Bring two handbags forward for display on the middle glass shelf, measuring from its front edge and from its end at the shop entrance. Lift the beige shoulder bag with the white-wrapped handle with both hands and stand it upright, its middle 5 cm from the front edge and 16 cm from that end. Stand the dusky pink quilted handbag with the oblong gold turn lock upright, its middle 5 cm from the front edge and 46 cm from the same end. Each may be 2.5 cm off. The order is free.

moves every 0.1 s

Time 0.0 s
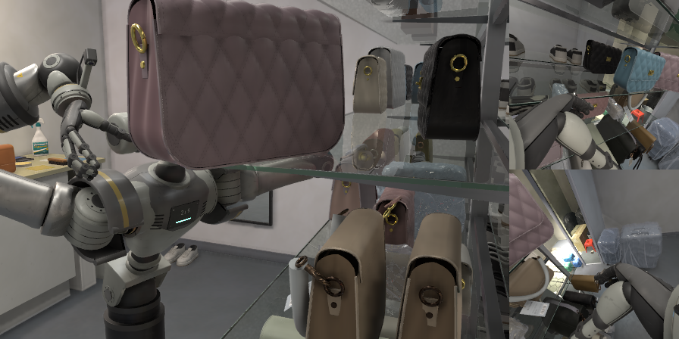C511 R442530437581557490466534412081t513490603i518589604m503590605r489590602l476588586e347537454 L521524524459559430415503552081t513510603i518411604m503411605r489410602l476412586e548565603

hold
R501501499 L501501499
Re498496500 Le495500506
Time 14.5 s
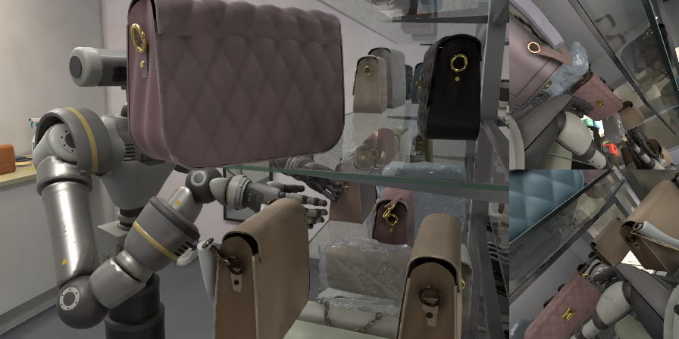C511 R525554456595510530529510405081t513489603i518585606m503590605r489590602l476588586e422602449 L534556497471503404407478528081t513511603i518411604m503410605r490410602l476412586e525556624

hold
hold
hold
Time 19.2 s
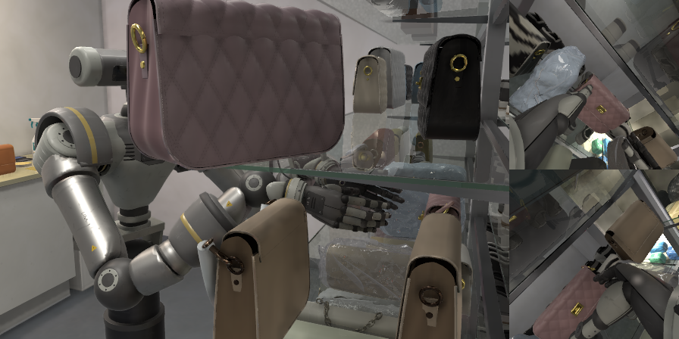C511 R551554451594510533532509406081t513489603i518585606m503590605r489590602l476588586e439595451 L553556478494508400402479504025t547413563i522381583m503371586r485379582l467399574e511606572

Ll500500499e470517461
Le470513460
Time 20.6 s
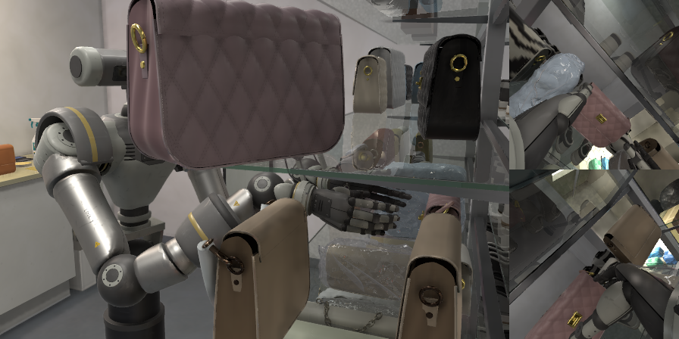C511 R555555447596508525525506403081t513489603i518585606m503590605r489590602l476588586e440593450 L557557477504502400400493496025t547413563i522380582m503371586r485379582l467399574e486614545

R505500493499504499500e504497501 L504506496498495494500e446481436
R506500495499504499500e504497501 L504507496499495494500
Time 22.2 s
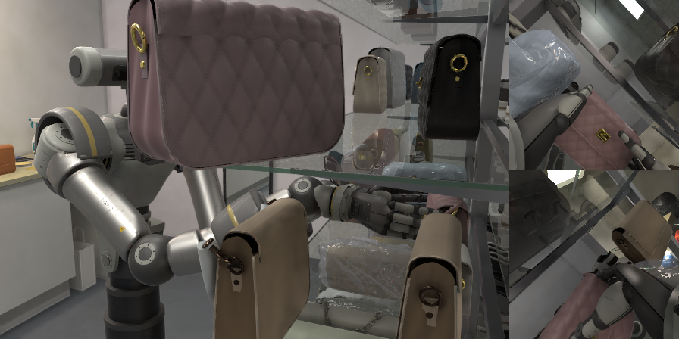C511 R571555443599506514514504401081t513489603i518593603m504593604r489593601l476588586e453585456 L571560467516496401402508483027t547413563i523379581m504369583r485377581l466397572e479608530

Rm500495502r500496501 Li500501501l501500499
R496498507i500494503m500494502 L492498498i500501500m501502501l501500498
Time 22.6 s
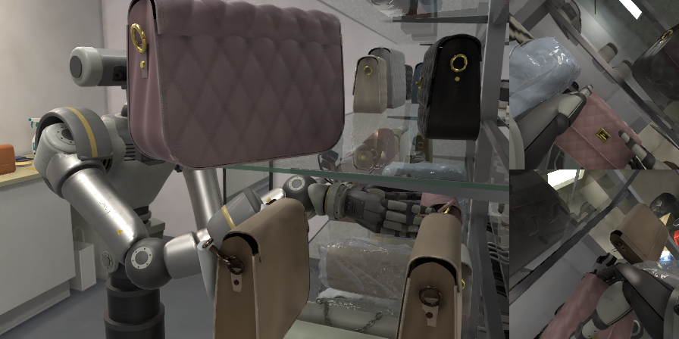C511 R567554444599506514514504401081t513489603i518592603m503592605r489592602l476588586e452586456 L567559469515496401401508485026t547413563i522379581m503370583r485378581l466397572e477609531

R467493516 L463492512500507500500i500502500m501505505l500500497e491515522
R462494518i500492503m500493501r501495501 L458494514500509499500i500501499m501506506r500502503l500499497e500521539
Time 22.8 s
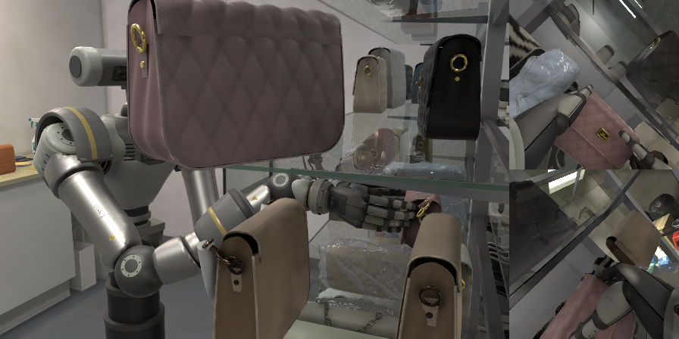C511 R559553447599506514514504401081t513490603i517591604m503591605r489590602l476588586e447589454 L558558473512496401401507488026t547413563i522379580m503370583r485378580l466396571e474612534

R462496518 L458495517500512499500e511522553
R463497517i500493502e476510488 L459496518500514499500i501501499m502507508r501503504l500501500e519519561
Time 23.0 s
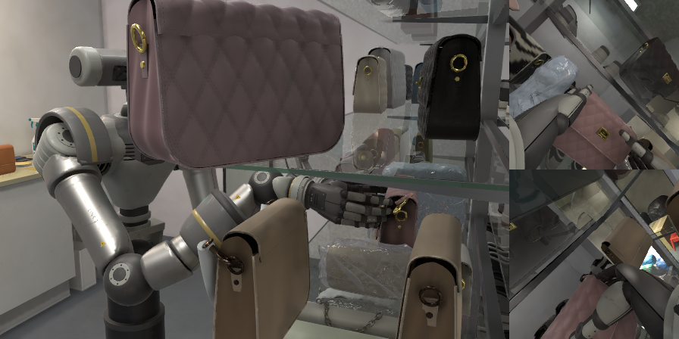C511 R551552450599506514514504401081t513490603i517590604m503589605r490589602l476588586e442593453 L550557478504497400400507496026t547413563i522379579m502369582r484377580l466396569e476617545

R463497517i500493502m501495501e476508487 L459497518501515499500i501502501m503505506r501503503l500501502e525513567
R464498516m501495501r500498501e478509492 L459498518501516499500i501501502m504505507r501503504l500502503e527506569
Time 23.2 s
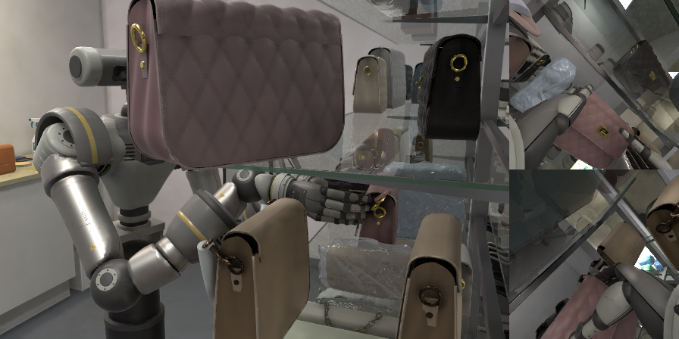C511 R543552452599506514514504401081t513490603i518589604m503589605r490589602l476588586e437594450 L542557482495498400400508504026t547413563i522380579m502369582r485377581l466397570e480620558

R466498516e480510496 L461498519501516499500i501501502l500500502e525500565
R470499515r500499501e482509497 L467498517501516499500m505507508l500501502
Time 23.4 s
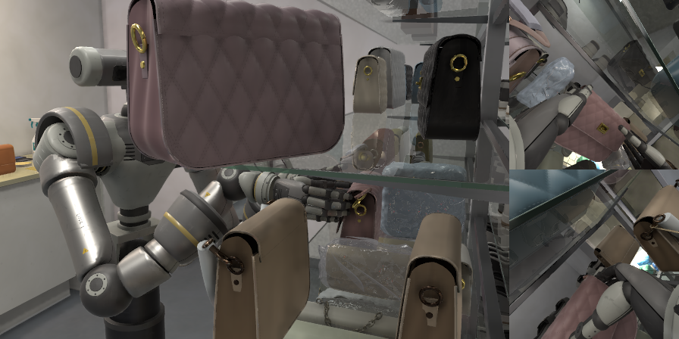C511 R536551455599506514514504401081t513489603i518589604m503589605r490589603l476588586e433597449 L534557487486498401401508514027t547413563i522379580m502368581r485377581l466397571e484620572

R475500512r500499500 L473500515501517499500i501502502m505507509r501503504l500499500
R479501511 L477500514500516499500i501502502m505506508r501503504
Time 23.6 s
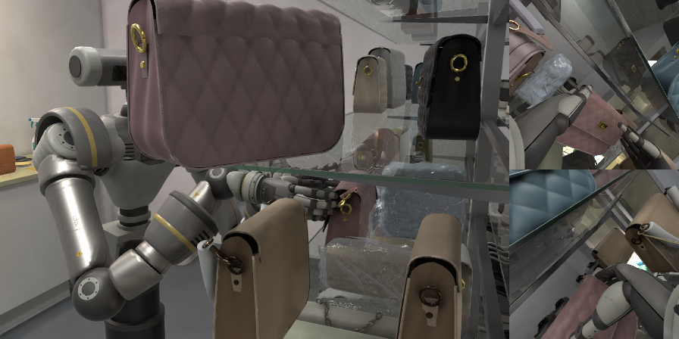C511 R531551457599506514514504401081t513489603i518590604m503590605r490590602l476588586e429598448 L529557490476499403403507524026t547413563i523380580m503368582r485378581l466397572e487619581

R481501511m501495501 L480500514500516499500i501501502m505507508
R481501511500497500500 L480500513501516498500i501501502m505509510r501503503
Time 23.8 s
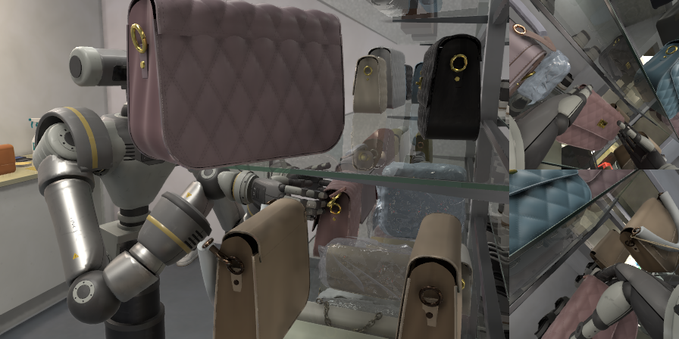C511 R526552458599506514514504401081t513489603i518590604m503590605r490589602l476588586e427600448 L525557494467500406406508533026t547413563i523381581m503368582r485378582l466396571e489617589

R481502510 L479500513501516498500i501499500r501503503
R484505509e487505499 L482503510500514499500i500500501m504509510r501503502
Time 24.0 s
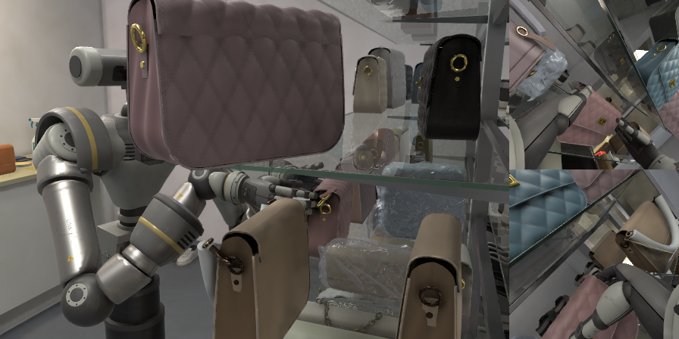C511 R522552459599506515515504401081t513489603i518590604m503590605r490590602l476588586e424601448 L522558498459501409409508541026t547413563i523380581m503369583r486379583l466396571e491614597

R490509508i500492503e488505500 L487508506500510499500m504510510
R496509506m501495501r500499501e491505501 L492509502500507499500i499500500m504510511r500502501
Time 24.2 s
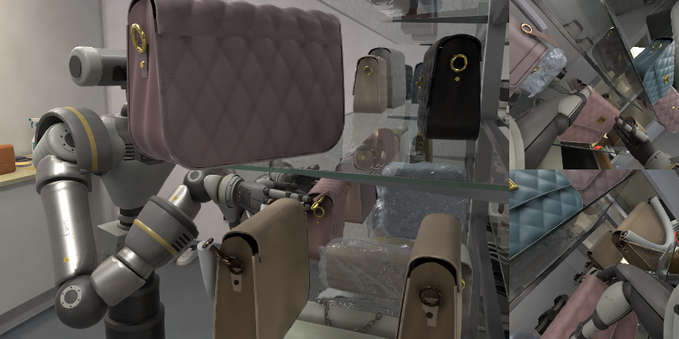C511 R520554460599506515515504401081t513489603i518591604m504590605r490590602l476588586e421602448 L520560499455501410411508544026t547413563i523380582m506370584r487380583l466396571e491613602

R499505505e496503501
Ri500491503 Lm501510510
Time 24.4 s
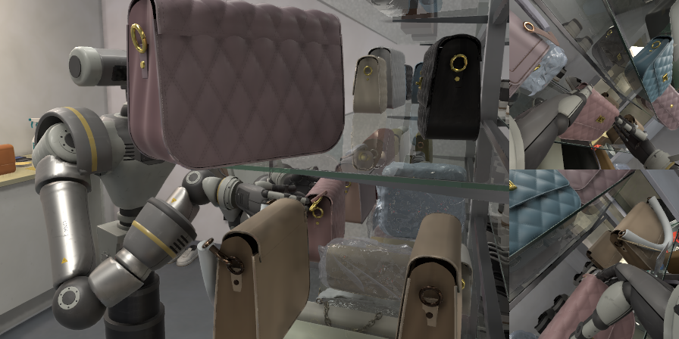C511 R520555460599506515515504401081t513489603i518590604m504590605r490590602l476588586e420603448 L520560500455501411411509545026t547413563i523380582m507369584r486380583l466396571e491612604

Rr500498500 Lr499500500
Ri500490503m500494501 Lm500511511
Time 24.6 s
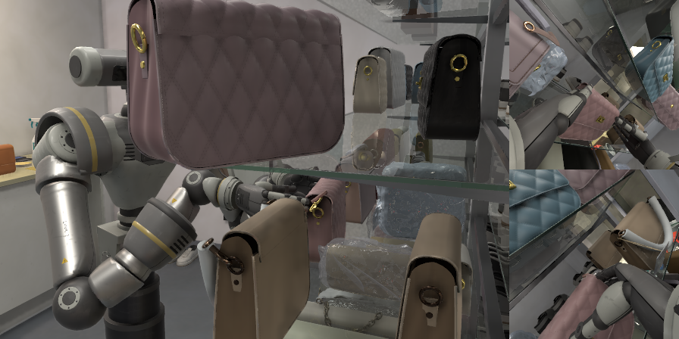C511 R520555460599506515515504401081t513489603i518590604m504590605r490590602l476588586e420603448 L520561499455501411411509545026t547413563i523380581m507370584r486380583l466396571e491612604

Lm499511511
R502501502 L497500498m498511511
R502500497i500490503 L501499502r499499500
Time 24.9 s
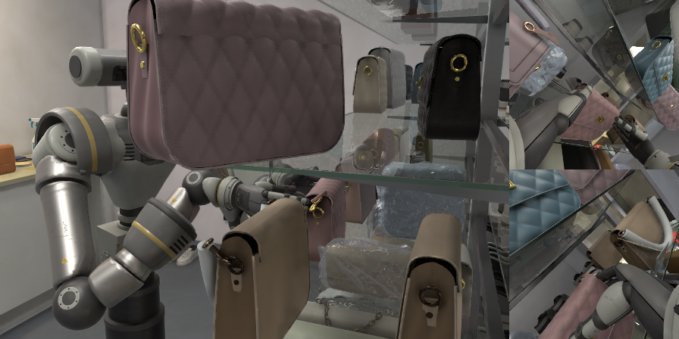C511 R520555460599506515515504401081t513489603i518590604m504590605r490590602l476588586e420603448 L520561500455501411411509545026t547413563i523380581m507370584r486380583l466396571e491612604

R500500492 L504499505m497511511r500498499
R497500487r499500500 L505500508
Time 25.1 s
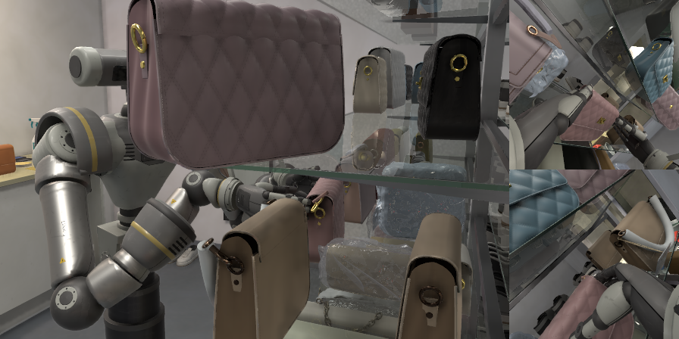C511 R520555458599506516516504401081t513489603i517586605m504586606r490589602l476588586e419602447 L521560501454501411412509546023t547413563i523380581m506376590r485379582l466396571e492611606

R490500484500497500500m499500500r500501500 L504501513500503500500m497506505
R481500486500493499500i500502499m499504499e467491480 L503501519500505500500m497501501
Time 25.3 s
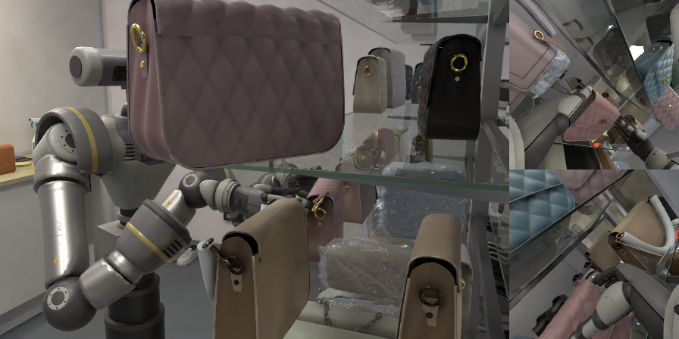C511 R519555455598506518518504402081t513489603i518581607m504585606r489589602l476588586e415602445 L522561504452501412412509548020t547413563i523380581m504381595r485378582l466396571e492609610

R475500492501488499500i500507498r500501500 L500501522500507500500m499494494
R474500497501485500500i500508498m500504499 L497500521500507499500m500492493
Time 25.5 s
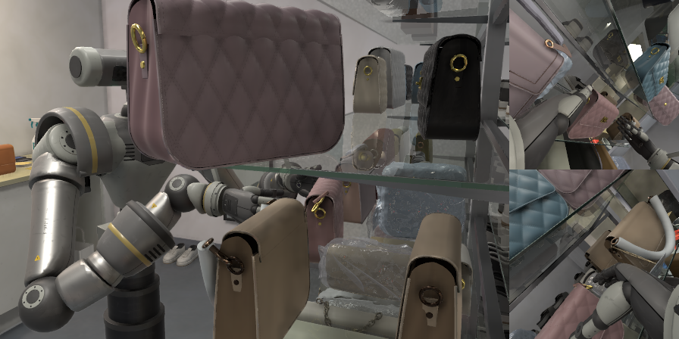C511 R513555453596505526526504404081t513489603i518584606m503588605r490590602l476588586e406599440 L522561509448501415415509552021t547413563i523380581m503379594r485378582l466396571e492605616

R475500500501484500500m500502500 L495499519500507499500m501492492
R477500501501484500500 L493499518501507500500
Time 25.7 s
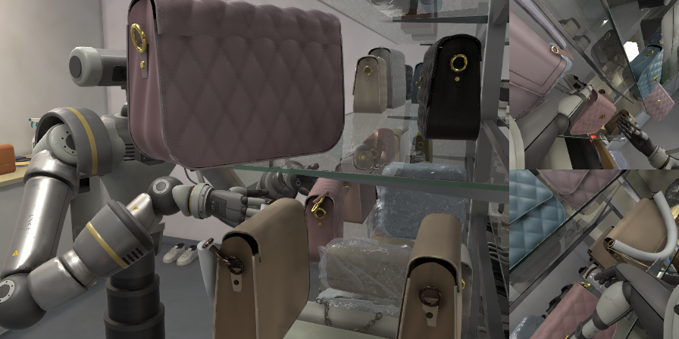C511 R508555454593505538537505407081t513489603i518589604m503589605r489590602l476588586e396595436 L521561513444501417418509556024t547413563i523380581m503374588r485378582l466396571e491604620

R478500502501484499500 L492500518501507500500
R478500503501484499500 L491500517501507500500
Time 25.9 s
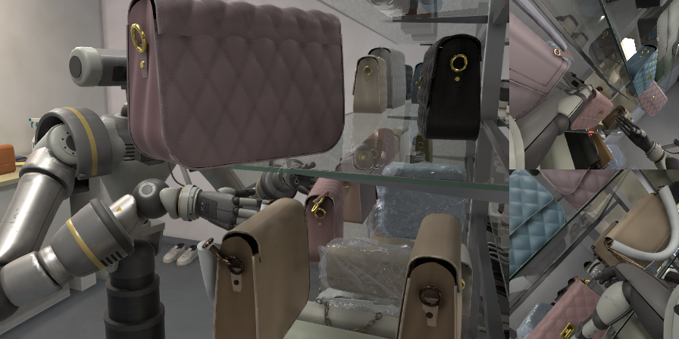C511 R504555454589504546546505411081t513489603i518588604m503590605r489590602l476588586e387590433 L520561516441502420420509559025t547413563i523380581m503372586r485378582l466396571e489603622

R477499504501484500500 L491499517501507500500
R476499505500484500500 L491499517501507500500
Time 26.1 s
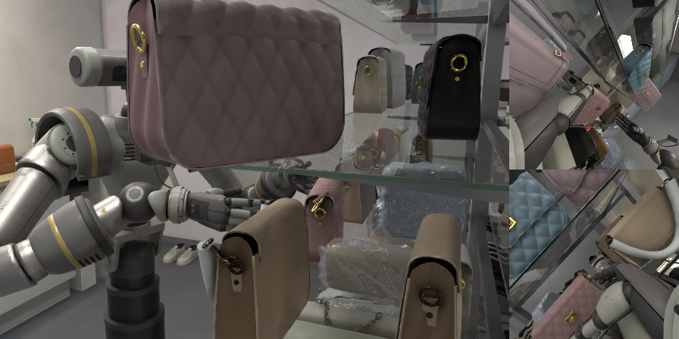C511 R497555456581503559559506419081t513489603i518588604m503590605r489590602l476588586e378583430 L517560521436503424424508564025t547413563i523380581m504371586r485378582l466396571e487603624

R478500505501486500500 L491500515500506500500
R483500504501490500500 L493500512500505500500
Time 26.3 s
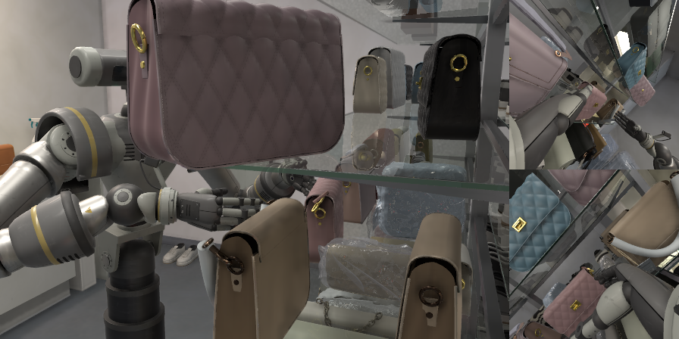C511 R492555457574503567567506426081t513489603i518588604m503590605r489590602l476588586e371574428 L515560524432503427427508568025t547413563i523380581m504371586r485378582l466396571e485603624

R490499502500494499500 L496500507
R496500501500497500500 L499500503500502500500
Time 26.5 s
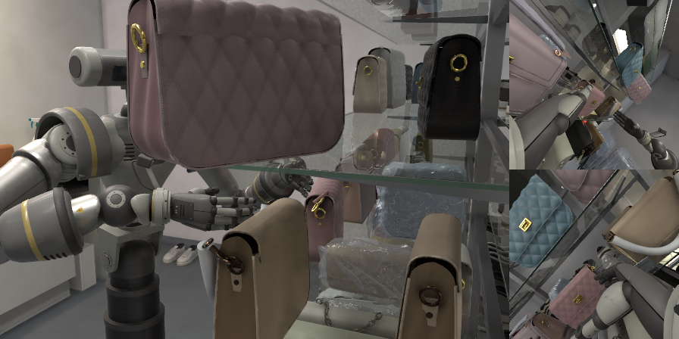C511 R490555458571502571570506429081t513489603i518588604m503590605r489590602l476588586e367570427 L514560526430503428429508570025t547413563i523380581m504371586r485378582l466396571e484603625

hold
hold
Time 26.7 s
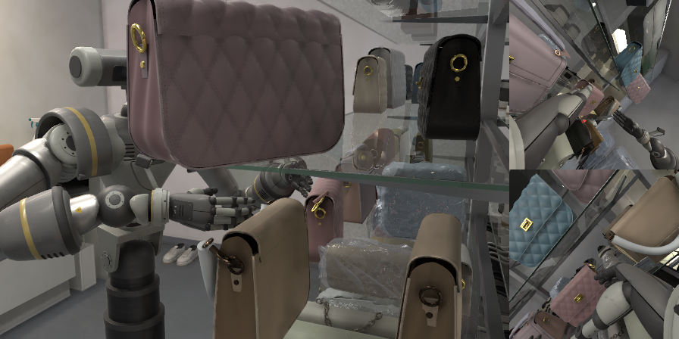C511 R489555458570503571571507430081t513489603i518588604m503590605r489590602l476588586e367569427 L514560526430503429429508570025t547413563i523380581m504371586r485378582l466396571e484603625

hold
hold
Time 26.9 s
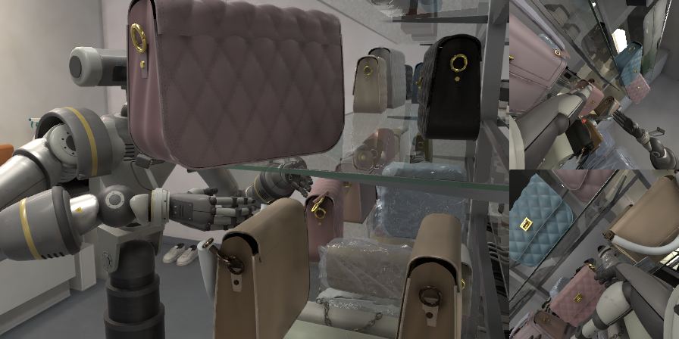C511 R489555458570503571571507430081t513489603i518588604m503590605r489590602l476588586e367569427 L514560526430503429429508570025t547413563i523380581m504371586r485378582l466396571e484603625

hold
hold
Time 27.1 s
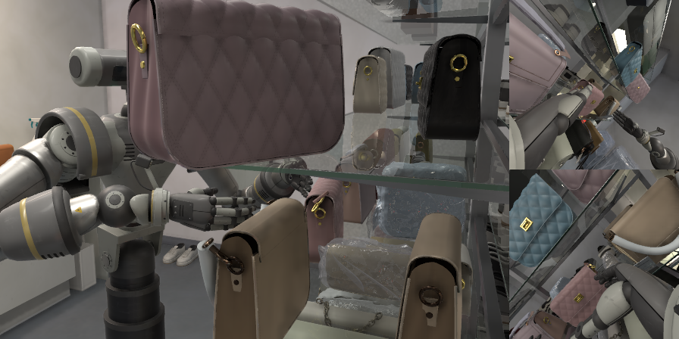C511 R489555458570503571571507430081t513489603i518588604m503590605r489590602l476588586e367569427 L514560526430503429429508570025t547413563i523380581m504371586r485378582l466396571e484603625

hold
hold
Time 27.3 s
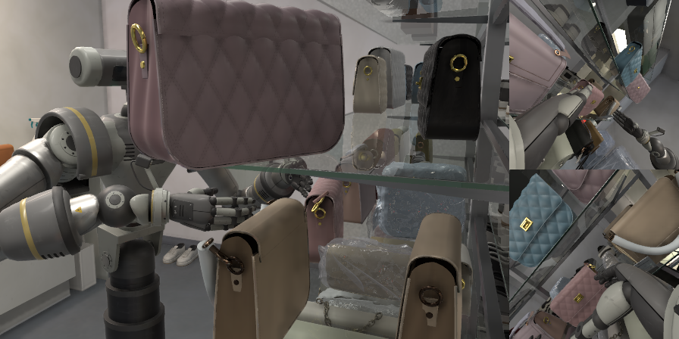C511 R489555458570503571571507430081t513489603i518588604m503590605r489590602l476588586e367569427 L514560526430503429429508570025t547413563i523380581m504371586r485378582l466396571e484603625

hold
hold
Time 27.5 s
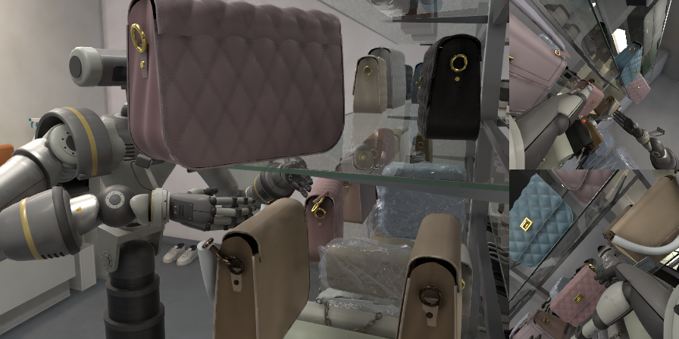C511 R489555458570503571571507430081t513489603i518588604m503590605r489590602l476588586e367569427 L514560526430503429429508570025t547413563i523380581m504371586r485378582l466396571e484603625

done
